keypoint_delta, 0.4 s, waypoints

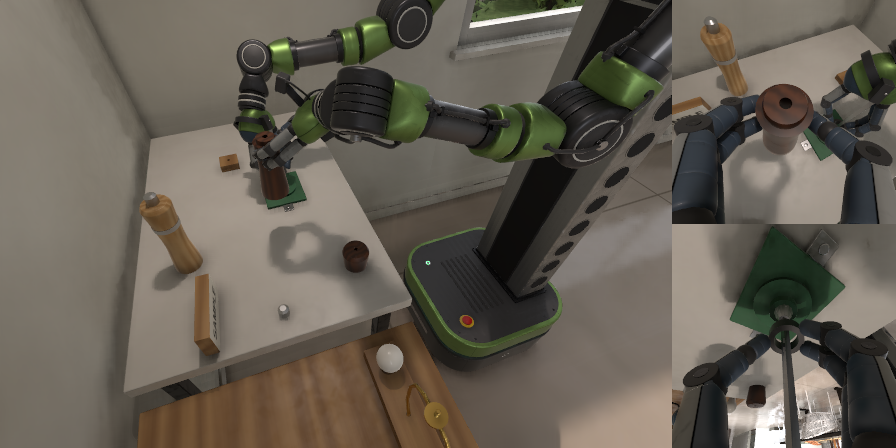R -161 491 655, 29 94 -17, 55 -2 84, 27, tips 0 -21 145, 12 23 146, -12 22 146. L -132 339 512, -78 60 18, 23 0 97, 38, tips 0 28 145, 12 -27 146, -12 -27 146. Base. Camera 564, -2 73 68, 100 3 0

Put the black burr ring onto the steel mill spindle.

R500530501507501512490502486t500509497i500493498m500492498 L500500500496500486503500515t500482494i500518495m500514496 B500500500
